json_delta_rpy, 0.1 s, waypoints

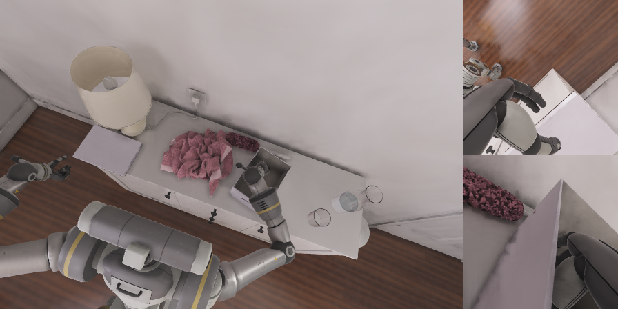R 736 -272 43, 0 0 -100, 90 -44 0, 18, tips 13 18 91, 18 58 91, 5 38 53, -9 36 47, -18 35 43. L 449 499 118, 86 -3 -50, 50 -2 86, 45, tips 13 -11 105, 19 -68 105, 5 -68 105, -8 -34 56, -18 -32 50. Camera 321 -141 1114, 39 1 -92, 32 -94 13

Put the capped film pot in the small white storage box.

{"right": {"position": {"x": -0.1, "y": 0.0, "z": -1.1}, "grip": 0.24, "thumb": {"thumb_x": 0.9, "thumb_y": -1.0, "thumb_z": 0.0}, "index": {"index_x": -2.4, "index_y": 1.2, "index_z": 0.1}, "middle": {"middle_x": 0.0, "middle_y": 0.0, "middle_z": -0.1}, "ring": {"ring_x": -0.1, "ring_y": 0.4, "ring_z": 0.4}, "little": {"little_x": 0.6, "little_y": -1.0, "little_z": 0.8}}, "left": {"position": {"x": -0.8, "y": -0.2, "z": -0.5}, "thumb": {"thumb_x": 0.0, "thumb_y": 1.0, "thumb_z": 0.3}, "index": {"index_x": 0.0, "index_y": -0.2, "index_z": 0.0}, "middle": {"middle_x": 0.2, "middle_y": 0.2, "middle_z": -0.1}, "ring": {"ring_x": 0.0, "ring_y": -0.1, "ring_z": 0.1}, "little": {"little_x": 0.2, "little_y": 0.1, "little_z": -0.1}}}
